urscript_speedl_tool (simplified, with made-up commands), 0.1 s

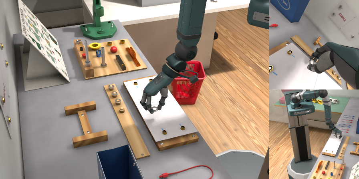R 70 752 917, -1 100 0, -93 -1 -36, 18, tips 15 28 124, 24 61 126, 6 62 125. Base. Camera 811, 0 59 81, 100 0 0

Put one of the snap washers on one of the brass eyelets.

speedl(in_tool([0.171, -0.129, 0.005, 0.04, 0.04, -0.32]), a=5)
rq_move(247)
set_thumb([0.000, 0.000, 0.000])
set_index([0.000, 0.000, 0.000])
set_middle([0.000, 0.000, 0.000])
set_base([0.000, 0.000, 0.00])
